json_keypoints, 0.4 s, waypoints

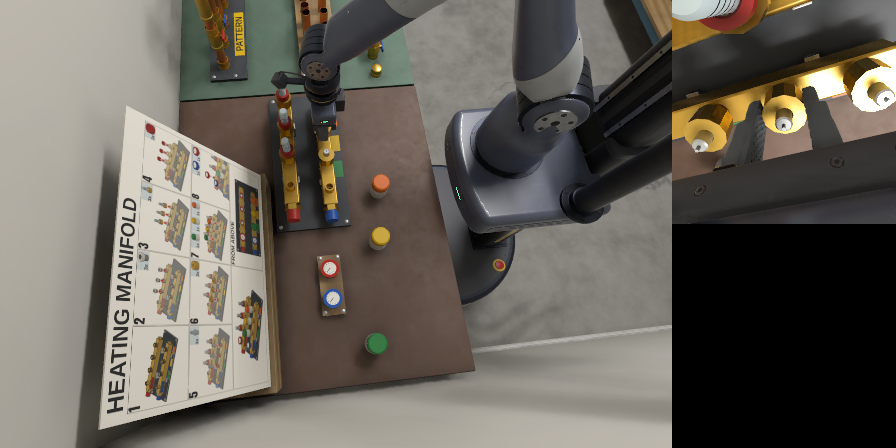R 461 -96 83, -1 0 -100, -2 -100 0, 34. Base. Camera 507 369 801, -6 -31 -95, -99 12 3
{"arm": {"points": [461.7, -96.6, 203.0, 461.5, -69.1, 83.1, 460.6, -123.4, 82.9]}, "base": [0.0, 0.0, 0.000]}

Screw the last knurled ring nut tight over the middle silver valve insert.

{"arm": {"points": [461.7, -96.3, 202.5, 478.4, -82.9, 82.2, 441.3, -109.0, 82.7]}, "base": [-0.2, 0.1, 0.000]}
